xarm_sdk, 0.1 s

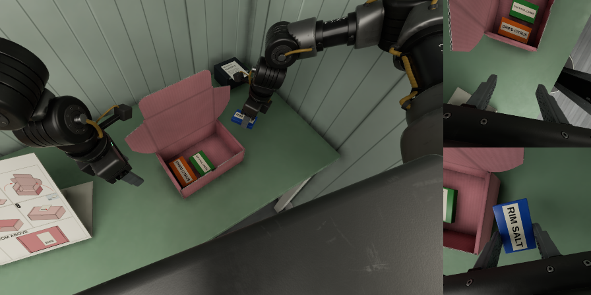R 530 -275 117, 13 12 -98, 67 -75 0, 51. L 396 103 237, 5 -17 -98, -94 -35 2, 66. Base. Head -20 58. Camera 116 -25 686, 50 -18 -85, -35 -94 0
right.set_servo_cartesian([529.6, -274.9, 116.8, -179.9, -10.5, 41.7])
right.set_gripper_position(396)
left.set_servo_cartesian([396.1, 103.1, 236.6, 179.1, -10.2, -69.6])
left.set_gripper_position(512)
base.move(0.0, 0.0, 0.0)
head.move(-20.3, 57.9)

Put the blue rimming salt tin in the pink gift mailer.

right.set_servo_cartesian([502.3, -209.2, 121.6, -180.0, -11.1, 27.2])
right.set_gripper_position(352)
left.set_servo_cartesian([395.6, 103.4, 236.9, 179.1, -10.3, -69.6])
base.move(0.1, 0.0, 0.0)
head.move(-20.2, 57.9)
